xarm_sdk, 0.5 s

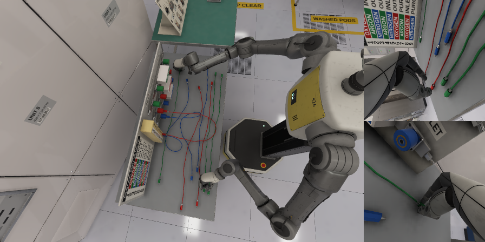R 771 -392 767, 1 -26 -97, 100 0 1, 2, tips 16 37 135, 17 63 137, 7 47 81, -11 43 71. L 468 446 820, -2 72 -70, -100 -2 1, 11, tips 15 -32 135, 17 -70 136, 7 -47 80, -11 -43 71. Base. Camera 546 369 1877, 12 -29 -95, -98 -16 -7
right.set_servo_cartesian([770.8, -391.5, 767.4, 179.6, 15.0, 89.6])
right.set_gripper_position(14)
right.move_thumb(16.3, 37.1, 134.9)
right.move_index(16.8, 63.0, 136.8)
right.move_middle(7.0, 46.9, 80.6)
right.move_ring(-10.6, 43.3, 71.1)
left.set_servo_cartesian([468.0, 446.0, 820.3, 179.3, 45.8, -89.2])
left.set_gripper_position(89)
left.move_thumb(15.4, -31.5, 134.6)
left.move_index(16.6, -70.1, 135.8)
left.move_middle(6.8, -47.1, 80.1)
left.move_ring(-11.0, -43.1, 70.9)
base.move(0.0, 0.0, 0.0)

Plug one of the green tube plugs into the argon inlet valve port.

right.set_servo_cartesian([761.8, -392.8, 769.0, 180.2, 14.9, 92.2])
right.set_gripper_position(0)
right.move_thumb(18.3, 55.1, 127.5)
right.move_index(21.1, 43.3, 128.5)
right.move_middle(7.0, 47.0, 74.9)
right.move_ring(-10.5, 43.3, 65.6)
left.set_servo_cartesian([468.5, 445.8, 820.3, 179.3, 45.9, -89.2])
left.set_gripper_position(90)
left.move_thumb(15.2, -31.3, 134.6)
left.move_index(16.4, -69.8, 135.8)
left.move_middle(6.8, -47.2, 80.7)
left.move_ring(-11.0, -43.1, 71.0)
